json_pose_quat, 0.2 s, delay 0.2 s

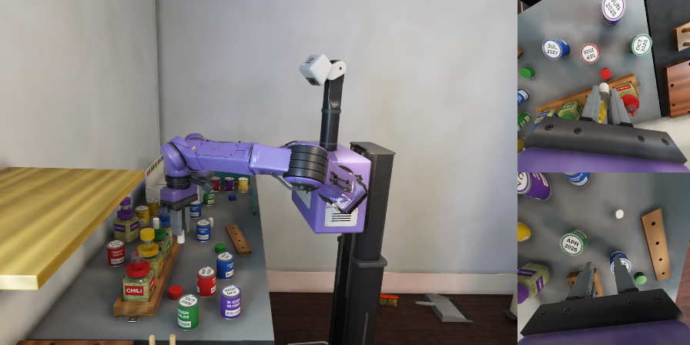R 510 -156 146, 0 0 -100, -99 11 0, 36. L 540 268 209, -1 -1 -100, 61 79 -1, 18. Base. Camera 476 1222 627, -15 -95 -26, -99 14 4
{"right": {"position": [0.510, -0.156, 0.146], "rotation": [0.003, -0.666, 0.746, 0.000], "gripper": 0.036}, "left": {"position": [0.540, 0.268, 0.209], "rotation": [0.006, -0.324, -0.946, 0.005], "gripper": 0.018}, "base": [0.000, 0.000, 0.000]}

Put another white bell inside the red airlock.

{"right": {"position": [0.453, -0.221, 0.090], "rotation": [-0.002, -0.667, 0.745, 0.002]}, "left": {"position": [0.639, 0.294, 0.230], "rotation": [0.002, -0.246, -0.969, -0.001], "gripper": 0.014}}
